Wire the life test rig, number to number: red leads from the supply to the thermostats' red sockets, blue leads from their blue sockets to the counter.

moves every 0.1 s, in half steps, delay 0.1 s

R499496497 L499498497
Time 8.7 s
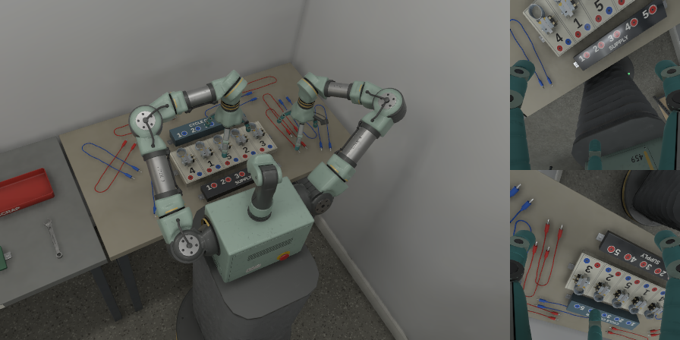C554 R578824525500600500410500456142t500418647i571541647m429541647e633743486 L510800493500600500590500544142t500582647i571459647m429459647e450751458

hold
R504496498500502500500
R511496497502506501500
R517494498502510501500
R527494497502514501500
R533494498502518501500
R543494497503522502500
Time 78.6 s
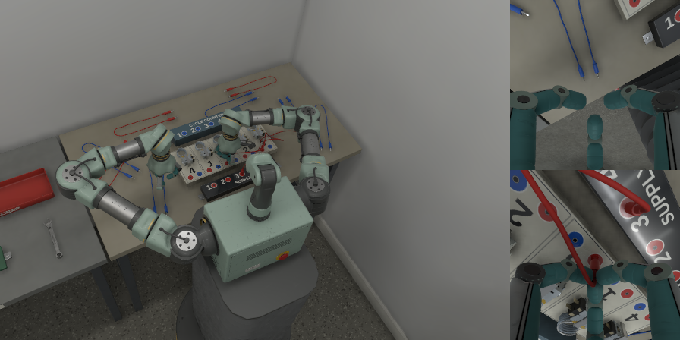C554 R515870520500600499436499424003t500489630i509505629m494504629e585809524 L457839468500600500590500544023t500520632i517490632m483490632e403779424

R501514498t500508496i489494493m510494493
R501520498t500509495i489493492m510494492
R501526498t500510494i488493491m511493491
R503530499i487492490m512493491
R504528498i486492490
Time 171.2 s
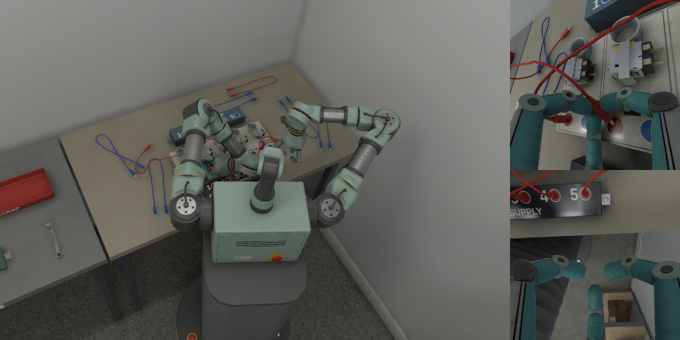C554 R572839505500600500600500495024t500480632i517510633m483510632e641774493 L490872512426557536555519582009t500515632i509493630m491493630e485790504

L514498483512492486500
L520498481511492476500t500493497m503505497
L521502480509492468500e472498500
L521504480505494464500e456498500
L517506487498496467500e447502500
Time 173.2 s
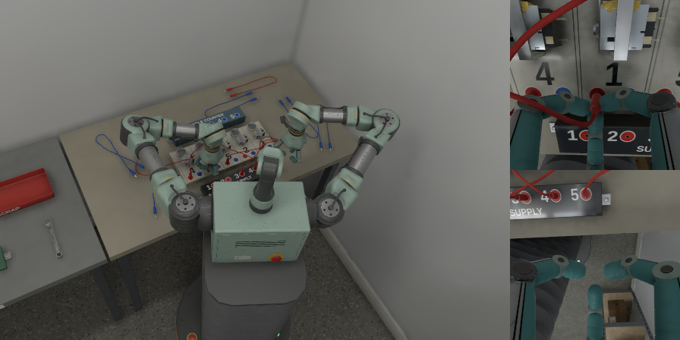C554 R572839505500600500600500495024t500480632i517510633m483510632e641774493 L496874508497600502551500586006t500514632i508491630m493497629e432801489

L499498502499500497500
hold
hold
Lt500494497i495506497m503501499
Lt500496497i497505498m501500500
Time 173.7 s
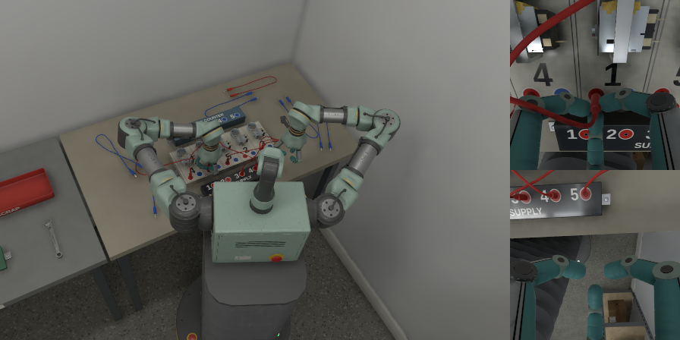C554 R572839505500600500600500495024t500480632i517510633m483510632e641774493 L496874509500600500551500586006t500514632i508491630m493496629e430802488

L499498502500500500500t500500499i502502500m496497502
Lt500503500i505500502m494496503
Li506500502m493496503
Lt500503500i507500502
Lt500501500i505501501m498499501
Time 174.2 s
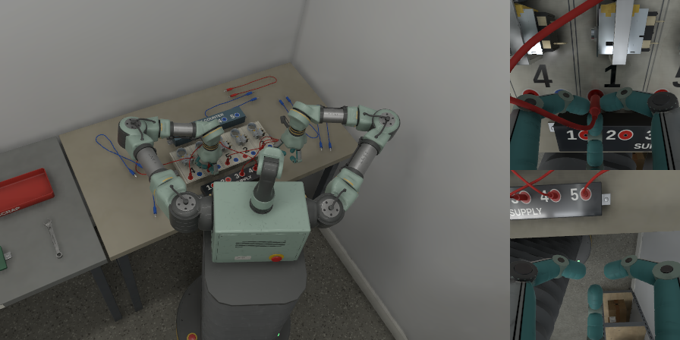C554 R572839506500600500600500495024t500480632i517510633m483510632e641774493 L496874509500600500551500586013t500516632i511490632m488493631e430802488

Li502501500
L500494496i500501500
L499482497
L501472498t500496500i497502500m503502500
L501472498t500495500i496503500m504502500
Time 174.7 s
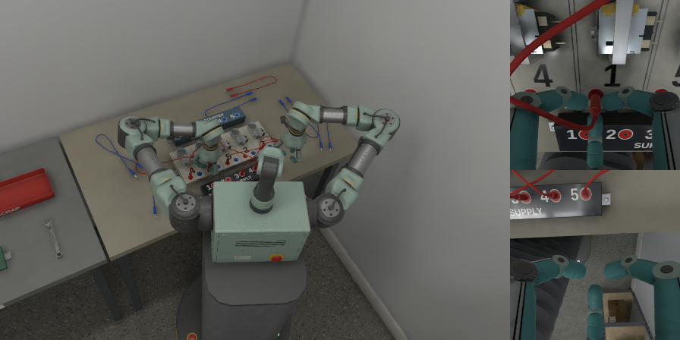C554 R572839505500600500600500495024t500480632i517510633m483510632e641774493 L496873509500600500551500586017t500517632i515491633m486492632e430801488

Li496503500m504502500
Lt500498499i496502498m504502498
Lt500493495i489506492m511506492
Lt500498499i496502498m503502498
Lt500495497i492504495m507504496
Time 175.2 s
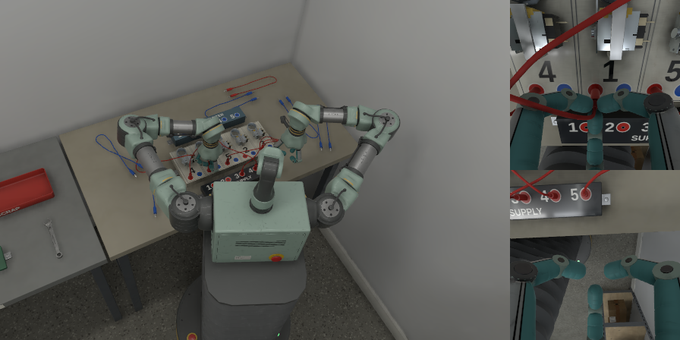C554 R572839505500600500600500495024t500480632i517510633m483510632e641774493 L496870509500600500551500586004t500511631i509495631m492495630e430799488

L499504497
L499510497t500496498i494504496m505503497
L499516497i495503497m503502498
L499522497t500497499
L499528497m503502499
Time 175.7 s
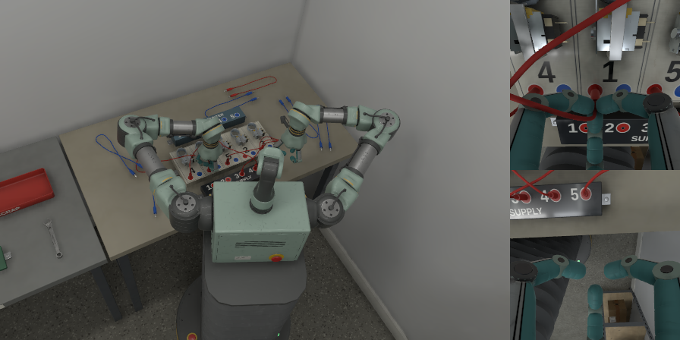C554 R572839505500600500600500495024t500480632i517510633m483510632e641774493 L496870509500600501551499586002t500510631i508495631m493496630e430800488

L498530496
L498528496t500496499i494504497m505503497
Lt500494497i491506495m508505495
Lt500493497i490506494m509505494
Li489507493m510506493
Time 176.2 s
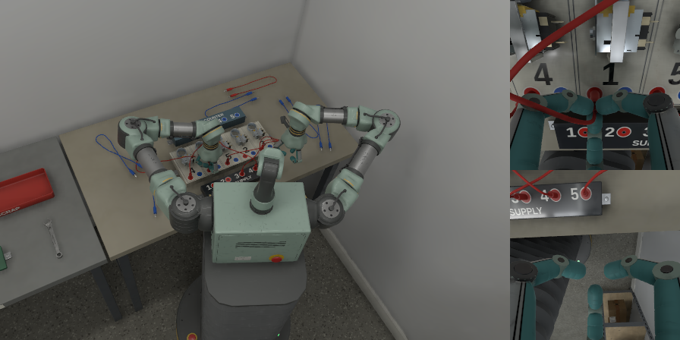C554 R572839505500600501600500495024t500480632i517510633m483510632e641774493 L496872509500600501551499586003t500510630i508494630m493495630e430801488

Lt500492496
hold
L498512496t500495497i491506494m508505494
L498502496500500500500t500505500i502500499m497499499
L498496496t500516503i514493502m485492502
L499492497t500520504i518490503m481489503
L500482496t500518504i518490503m483490503
L500470496t500509502i509495502
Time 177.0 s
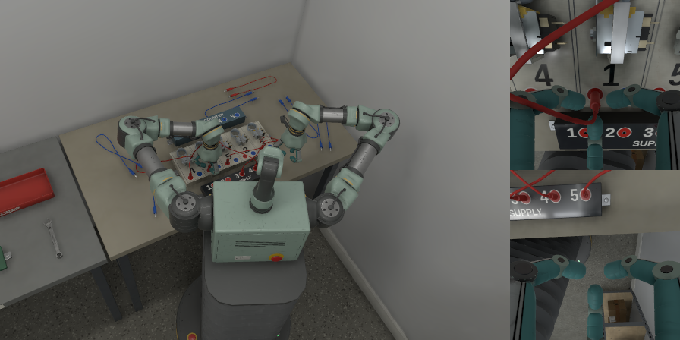C554 R572839506500600500600500495024t500480632i517510633m483510632e641774493 L496872509500600501551499586033t500526633i521488632m479488632e430801488

L497452498t500503500i503498500m497498500
L492434502t500500499
L471418514t500499499
L443406527500496500500t500499499
L413410545500480500500t500493499i493504500m507504500
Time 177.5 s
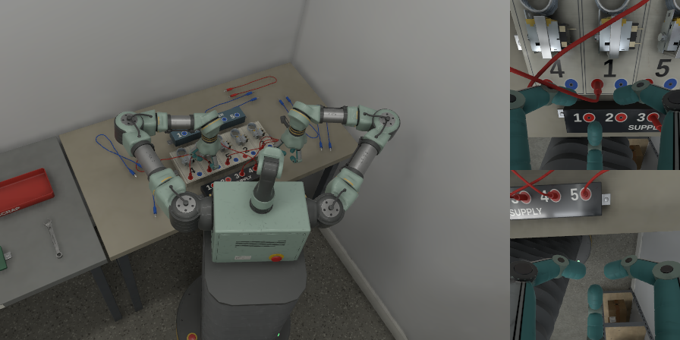C554 R572839506500600500600500495024t500480632i517510633m483510632e641774493 L494861510500600501551499586045t500531633i526484632m474485632e428795487

L389428557500452500500t500490499i491506500m509505500
L380452561500428500500t500494500i496503500m506503500
L381474559500410500500t500497500i496503500m504503500
L389488557500402500500t500498500m502502500
L397500552500400500500t500498500
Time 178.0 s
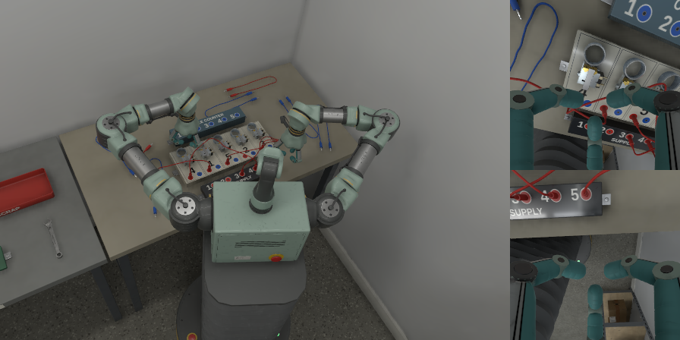C554 R572839505500600500600500495024t500480632i517510633m483510632e641774493 L471849522500600501511499599028t500523632i519489633m481489632e418787477

L402510550500400500500t500500499i497501499m502501499
L406518548500400500500t500494497i490506494m510506494
L405530550500400500500t500498499i497502498m504502498
L402542550500398500500t500493497i492505495m508505495
L403558549500410500500t500502502i505497503m495497503
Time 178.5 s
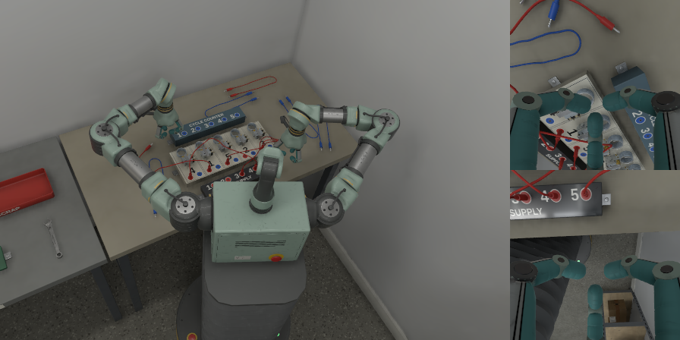C554 R572839505500600500600500495024t500480632i517510633m483510632e641774493 L450852533501600500442500581014t500518630i512493629m488493629e413791473

L410574545501430503500
L430580534501454503500m494496504
L456576521m497498502
L479556509
L494530503
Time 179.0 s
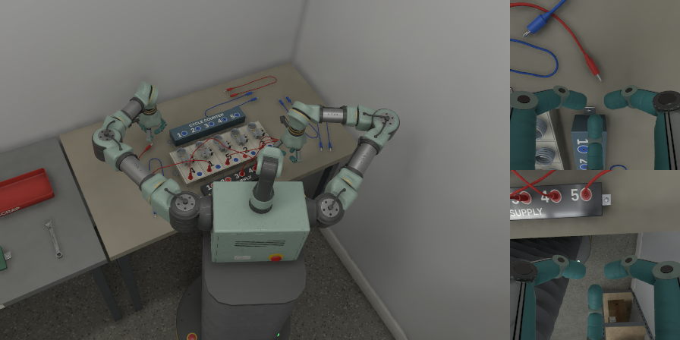C554 R572839506500600500600500495024t500480632i517510633m483510632e641774493 L435868541500600500414500551023t500520632i517490632m483490632e413800474

L500510500
hold
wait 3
L504496498
L506496497
hold
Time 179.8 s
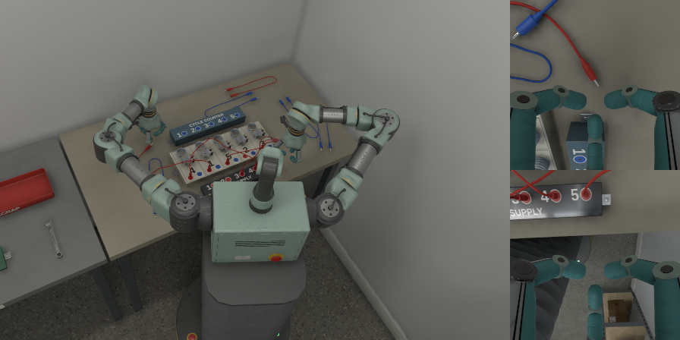C554 R572839505500600500600500495024t500480632i517510633m483510632e641774493 L434871541500600500414500551023t500520632i517490632m483490632e414803474

L504496498
hold
hold
L494512487
L486528476
L479550468499502497500
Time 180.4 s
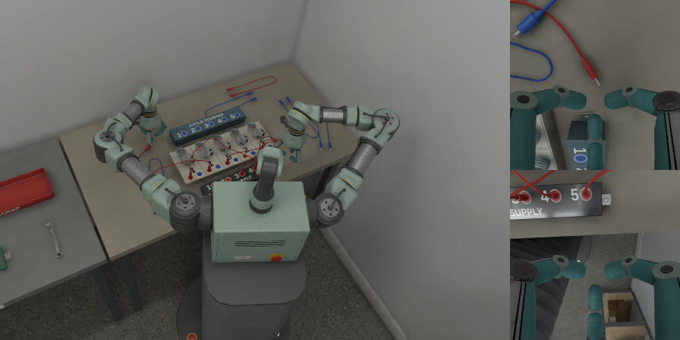C554 R572839505500600500600500495024t500480632i517510633m483510632e641774493 L435871541500600500414499551023t500520632i517490632m483490632e414803474

L479562465
L484560472
L490550481500500500500
L496536491
L499524495t500495500i497502500m503502500
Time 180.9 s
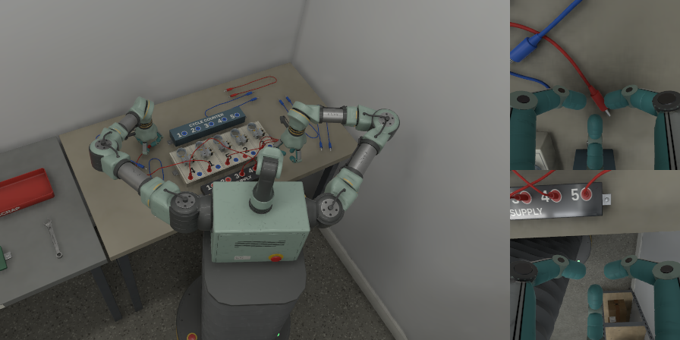C554 R572839505500600500600500495024t500480632i517510633m483510632e641774493 L431883536501600500415501552023t500520632i517490632m483490632e411809469

Li496502500m504502500
Lt500495500m504502500
Lt500501500i496502500m502501500
Li496502500m499500500
Lt500499499i498501499m503502498
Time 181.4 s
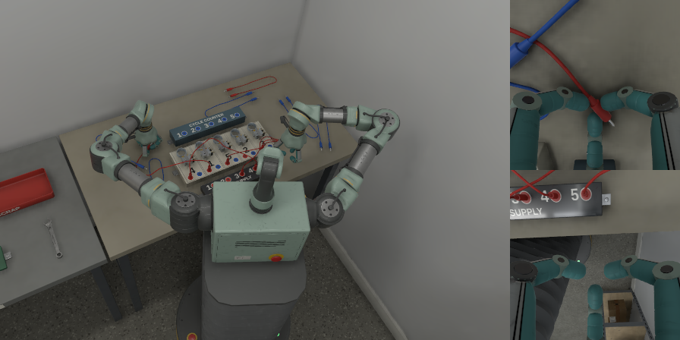C554 R572839505500600500600500495024t500480632i517510633m483510632e641774493 L431886535501600500414500552016t500516632i513492632m486492633e411811469

Lt500495498i497502497m505503497
Lt500493497i496503496m508505495
hold
Li496504497
Lm504505497
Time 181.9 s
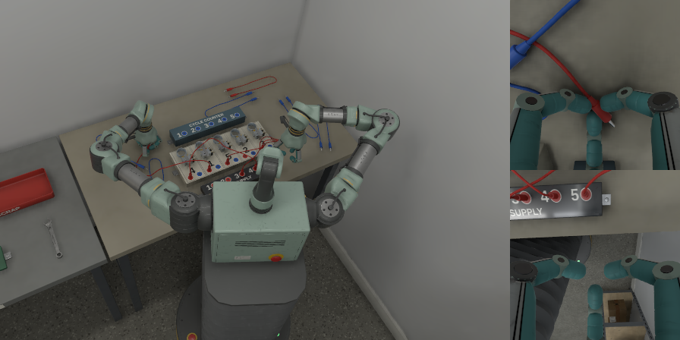C554 R572839506500600500600500495024t500480632i517510633m483510632e641774493 L430886535500600500414500552011t500515631i510493631m489493631e411811469

Lm503505498
L501500498
hold
L501498498
L502490497
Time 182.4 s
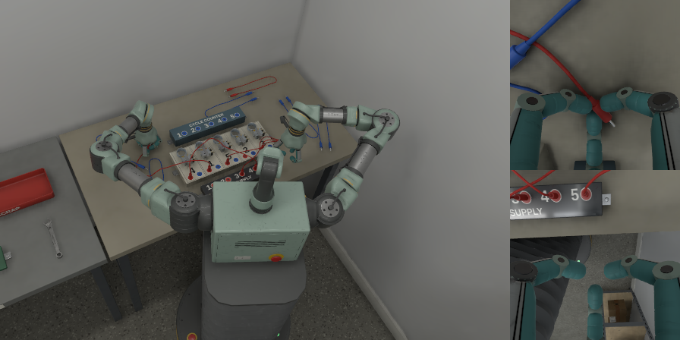C554 R572839505500600500600500495024t500480632i517510633m483510632e641774493 L431886535500600500414500552010t500515631i510493630m490493631e411811469

L502476497
L501454498
L501438498t500494497i498505498
L501446498
hold
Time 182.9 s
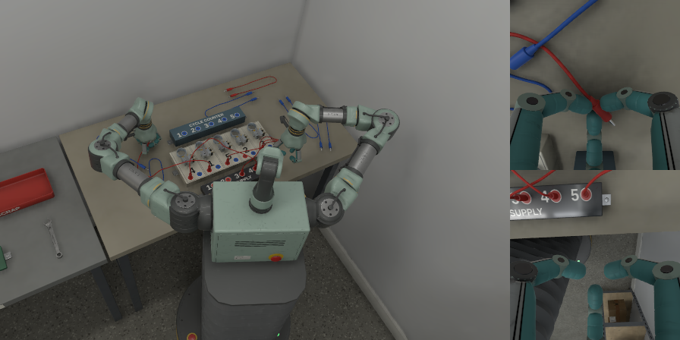C554 R572839506500600500600500495024t500480632i517510633m483510632e641774493 L430880535500600500414500552010t500515632i510494630m490493631e410808468

Lt500494496m502506498
hold
hold
L507466495
L513434489499500502500
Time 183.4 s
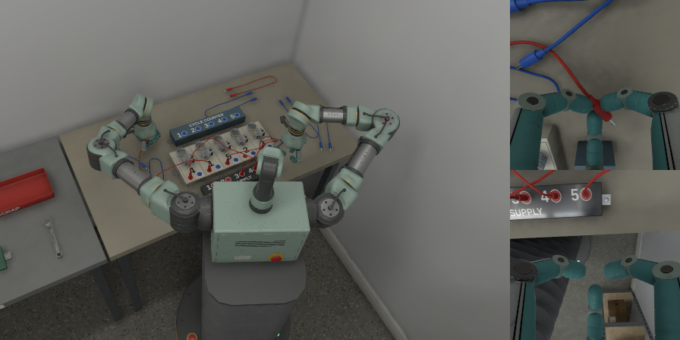C554 R572839506500600500600500495024t500480632i517510633m483510632e641774493 L430877535501600500414501552010t500515632i510494631m490494631e409806468

L531398478494504506500
L551384462488510514500
L580384444475516523500
L602398429467522530500
L618420418457526535500
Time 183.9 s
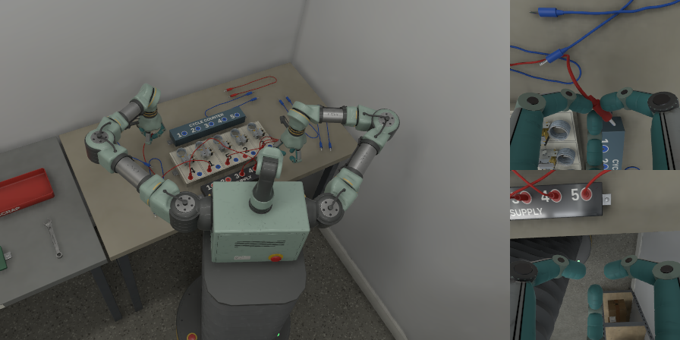C554 R572839505500600500600500495024t500480632i517510633m483510632e641774493 L437859530494600494417499556010t500515632i510494631m490494631e410795470

L628442409450530539500
L632464405445532540500i499504498m501506497
L636480402443530539500
L637500401440528537500
L634516401440526533500
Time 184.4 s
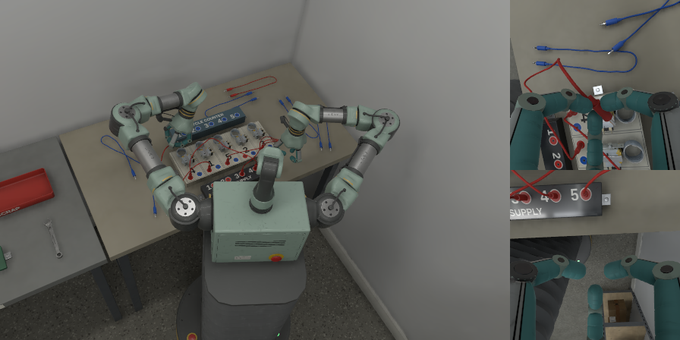C554 R572839506500600500600500495024t500480632i517510633m483510632e641774493 L463847512465587466431500572010t500515632i510494631m489494631e430781487

L631538404445522528500
L623558409449518524500
L606578420462512518500
L581590434476508509500
L551586455488502505500i500505499m501505498
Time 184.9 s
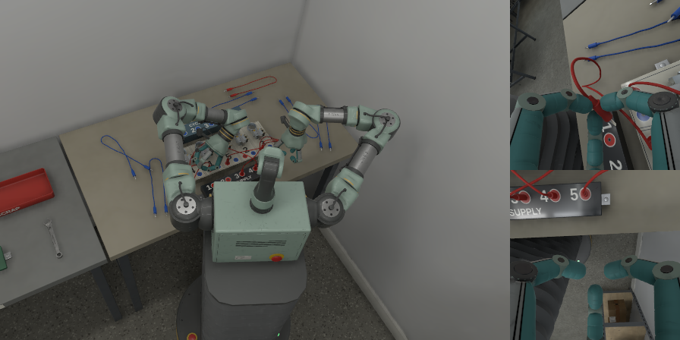C554 R572839506500600500600500495024t500480632i517510633m483510632e641774493 L489855492442560445441516579010t500515632i510494631m489494631e463790502

L526572474
L510546487
L503522495501500498500t500493497i494503496m506504496
hold
hold
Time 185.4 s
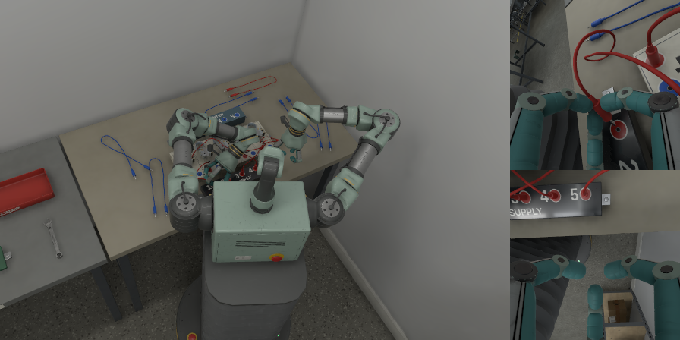C554 R572839505500600500600500495024t500480632i517510633m483510632e641774493 L496869487440555442442519579010t500515632i510494631m490494631e471804504

hold
hold
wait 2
L495498497
hold
L495500497
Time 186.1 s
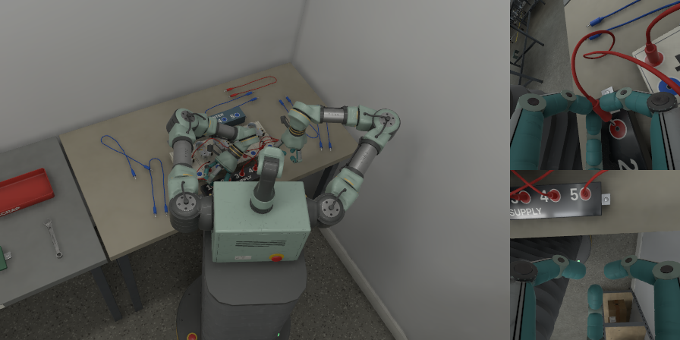C554 R572839506500600500600500495024t500480632i517510633m483510632e641774493 L496869487440556442442519579009t500515632i509493631m491493631e471804504

hold
hold
L502508497501500498500
L505516496502500497500
L506520497
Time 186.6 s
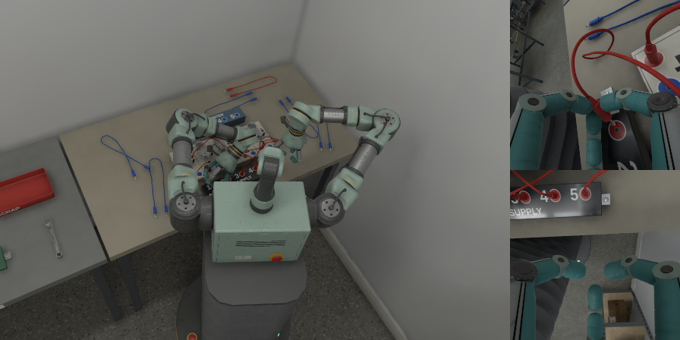C554 R572839505500600500600500495024t500480632i517510633m483510632e641774493 L496870487441556442442520579009t500515632i509493631m491493631e470804503

L507514499
L508506502503498502500
L511500504509494505500t500496498i498503498m502503498
L516498509518492505500
L521496512525490505500t500495497i496504497m502504497
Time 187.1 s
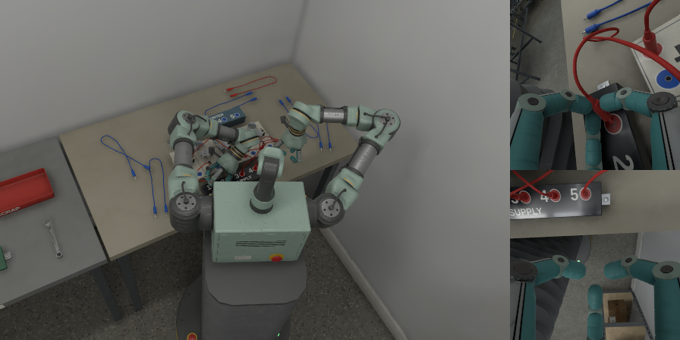C554 R572839505500600500600500495024t500480632i517510633m483510632e641774493 L498872487441557443440517578009t500515632i510493631m491492631e472806503

L524500514534490501500m503505497
L524502514538492494500t500494496i493505495m503506496
L515504511532496488500e477514496
L505506507526498483500i494504496m502506498
L497504501525500477500m501504499
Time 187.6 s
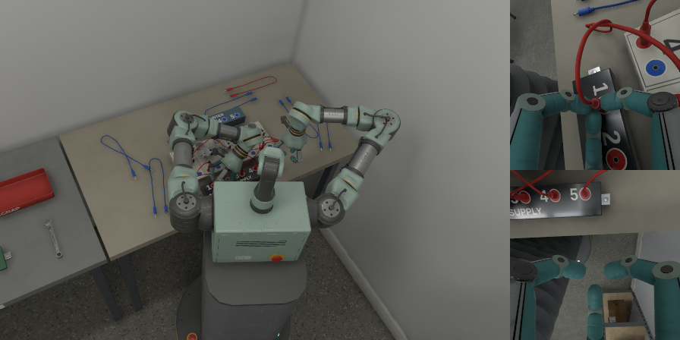C554 R572839506500600500600500495024t500480632i517510633m483510632e641774493 L503872490445570454436501577007t500515633i509493631m493495629e471807503

L495502497526500471500i494505496m500501501
L494502494529500466500
L494500494530500464500t500494496i495507496m501499501
L495500493531500462500
L498500492531500462500
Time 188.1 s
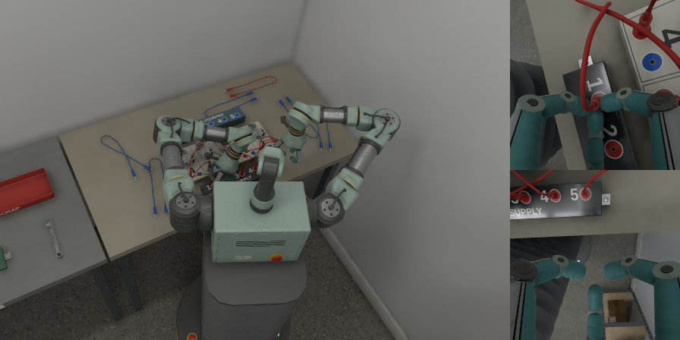C554 R572839505500600500600500495024t500480632i517510633m483510632e641774493 L503873491462587469436500577007t500514632i508492631m493496630e458810500

L499500495531500462500i496508496
L499498497531500462500m502502498
L497498498531500462500
L494498499528500463500
L490498497524500470500t500494497i497509495m501500499
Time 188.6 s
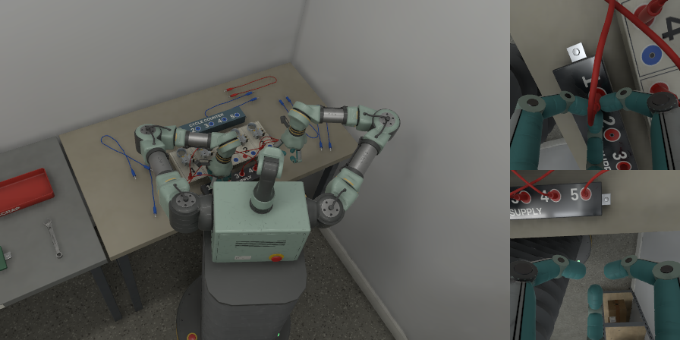C554 R572839505500600500600500495024t500480632i517510633m483510632e641774493 L503874491487599490436500577006t500514632i508491631m494497629e442815493

L489496499517500478500
L492496498511500488500
hold
hold
hold
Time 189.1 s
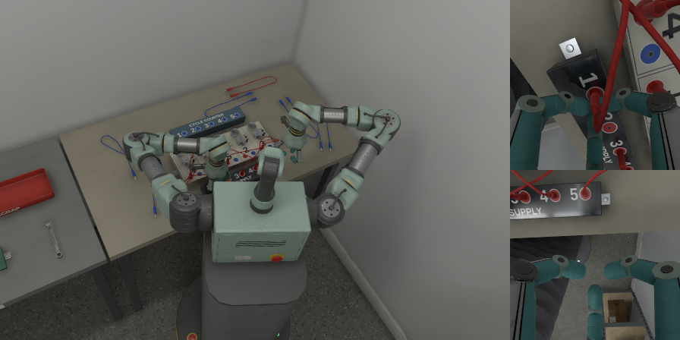C554 R572839506500600500600500495024t500480632i517510633m483510632e641774493 L503874491499600500436500577006t500514632i508491631m493496629e433819487

L498498496
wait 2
L497498498i497511495m502499499
Lt500496497i497509495
Lt500498499i499504499m501500500
L492498498t500501500i501500500m499500500
L491498500t500502500i502499500m498500500
Lt500503500i503499500m497499500
Li502499500
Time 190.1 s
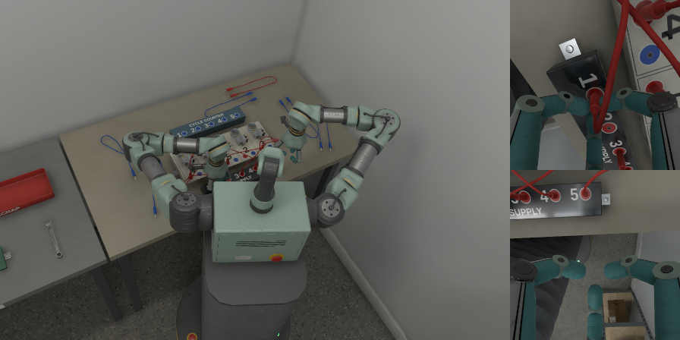C554 R572839505500600500600500495024t500480632i517510633m483510632e641774493 L502873491499600500436500577009t500515632i509490631m492495630e433819487

Lt500501500
hold
hold
L499488497
L499474497t500497500i501504501m497499502
L499472497t500495500i499505501m497499502
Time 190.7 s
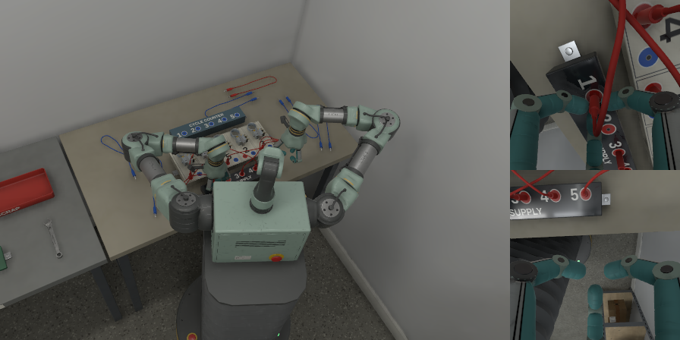C554 R572839505500600500600500495024t500480632i517510633m483510632e641774493 L502873491499600500436500577013t500517632i511489631m490493630e432819487

Lm497499502
Lt500497498i496504497m505503498
Lt500499500i499501500m500500501
Lt500497498i495503497m504502497
Lt500491495i488507491m510506492
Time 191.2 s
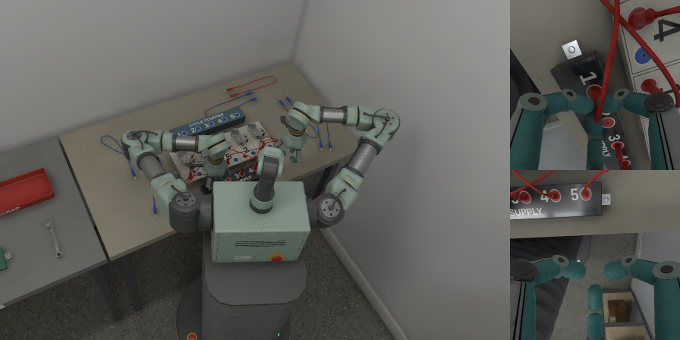C554 R572839505500600500600500495024t500480632i517510633m483510632e641774493 L502870491500600500436500577006t500512631i509495631m490494631e432817487

Lt500487491i483510485m516509486
Lt500492495i489506491m510506493
L501502498t500495498i494504496m505503497
L501508498t500496498i495503497m504503498
L499514497m504502498
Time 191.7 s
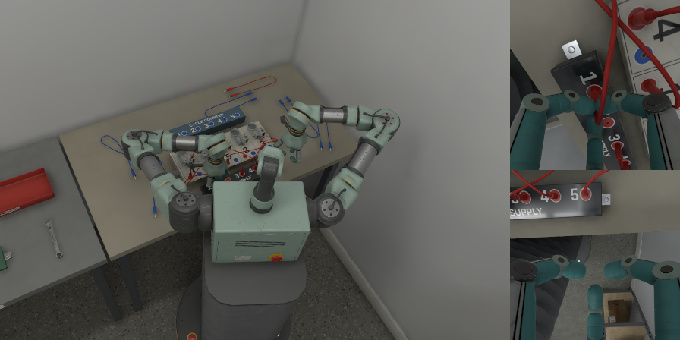C554 R572839505500600500600500495024t500480632i517510633m483510632e641774493 L502870491500600500436500577002t500509631i507496631m491495630e432817487

L499520497t500497499m503502499
L498526496i496503498
L499528497
L498522499
L498520499t500497499i495503498m505503498
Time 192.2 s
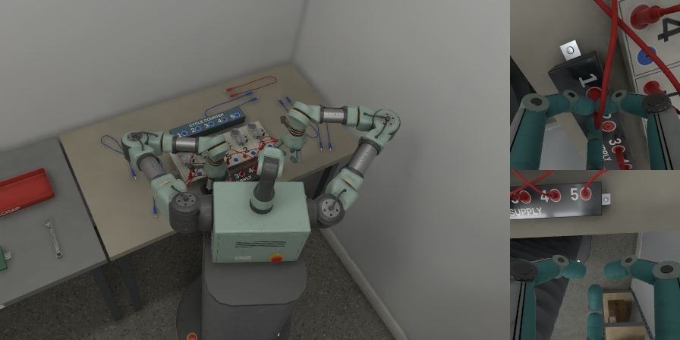C554 R572839505500600500600500495024t500480632i517510633m483510632e641774493 L502872491500600501436499577003t500509630i507495630m491494630e432818487

L498520499498500499500t500495498i492505496m507504496
Lt500493497i490506494m509506494
Lt500492496i489507493m511506493
Li488508492m511507493
L499514497t500493497i490507493m510506494
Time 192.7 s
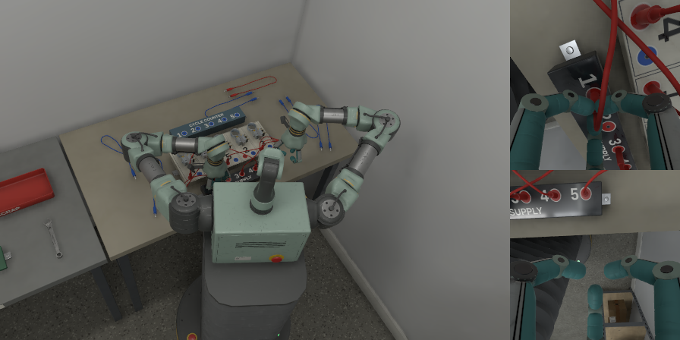C554 R572839505500600500600500495024t500480632i517510633m483510632e641774493 L502872491500600501436500577003t500509630i507495630m490494630e432818487

L499504497500500500500t500502500i499501498m502501498
L498498496t500515503i512494502m489494502
L497494498t500521504i519490503m483491503
L498486496t500521505i521489504m481489504
L500472496t500511502i512493502m489494502
L500456496t500494499i496502500m504502500
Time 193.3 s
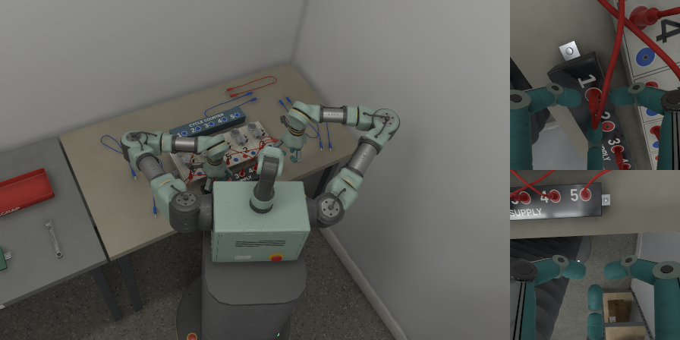C554 R572839506500600500600500495024t500480632i517510633m483510632e641774493 L501872491500600500436500577042t500530634i525486633m475486633e432818487

L498436499i495502500m505503500
L491414504
L481388510t500495500i496503500m505503500
L465376517t500501499i498501499m502501499
L447380528t500495496i490506494m510506494
